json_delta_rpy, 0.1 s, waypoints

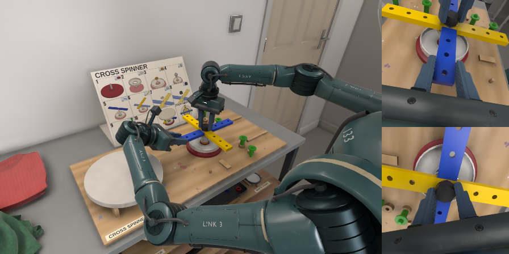R 570 31 112, 1 1 -100, 91 41 1, 29. L 570 143 94, -1 -90 -44, -100 0 0, 30. Base. Camera 2 531 588, 67 -51 -54, -59 -81 3

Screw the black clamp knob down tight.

{"right": {"position": {"x": -0.1, "y": -0.2, "z": -1.9}, "rotation": {"roll": 0.0, "pitch": 0.1, "yaw": -0.7}, "grip": 0.00}, "left": {"position": {"x": 0.3, "y": 0.4, "z": 0.0}, "rotation": {"roll": 0.0, "pitch": 0.0, "yaw": -0.4}, "grip": 0.23}, "base": {"forward": 0.1, "left": 0.2, "turn_left": 0.0}}
